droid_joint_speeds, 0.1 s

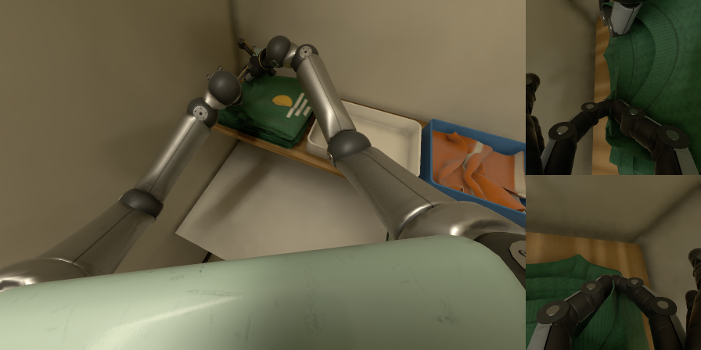R joints 58 4 -20 60 -45 -49 94, 849 -30 1245, 70 37 -61, 70 -53 48, 0, tips 0 -8 145, 23 79 145, 0 3 147, -23 83 143. L joints 42 11 -40 100 -8 -85 87, 718 38 1247, 80 0 -59, -47 -62 -63, 0, tips 0 6 144, 23 -78 145, 0 -5 148, -23 -86 142. Torso joints 941. Base. Head -6 59. Camera 125 -8 1652, 51 -6 -86, -11 -99 0

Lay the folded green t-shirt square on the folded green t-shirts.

[0.10, -0.06, -0.02, -0.16, 0.05, -0.04, 0.00, 1.00, 0.000, 0.000, 0.000, 0.000, 0.000, 0.000, 0.000, 0.000, 0.000, 0.000, 0.000, 0.000, 0.10, 0.03, -0.05, -0.11, -0.02, -0.11, -0.05, 1.00, 0.000, 0.000, 0.000, 0.000, 0.000, 0.000, 0.000, 0.000, 0.000, 0.000, 0.000, 0.000, 0.000, 0.000, 0.000, 0.00, 0.00, 0.00]
